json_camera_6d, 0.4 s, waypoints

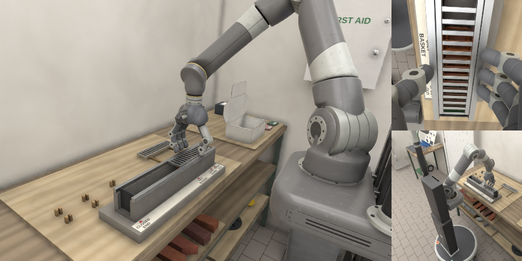R -19 66 955, -7 94 34, -83 -24 50, 66, tips 0 -45 176, 30 43 178, 0 43 178, -30 43 178. Base. Camera 542, 7 -94 -35
{"arm": {"position": [-0.019, 0.066, 0.955], "rotation": [-0.554, 0.252, -0.793, -0.830, -0.244, 0.502], "gripper": 0.066, "thumb": [0.000, -0.045, 0.176], "index": [0.030, 0.043, 0.178], "middle": [0.000, 0.043, 0.178], "ring": [-0.030, 0.043, 0.178]}, "base": [0.000, 0.000, 0.000]}

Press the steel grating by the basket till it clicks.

{"arm": {"position": [-0.018, 0.063, 0.953], "rotation": [-0.554, 0.252, -0.793, -0.830, -0.244, 0.502], "gripper": 0.033, "thumb": [0.000, -0.028, 0.176], "index": [0.030, 0.026, 0.178], "middle": [0.000, 0.024, 0.179], "ring": [-0.030, 0.026, 0.178]}, "base": [0.000, 0.000, 0.001]}
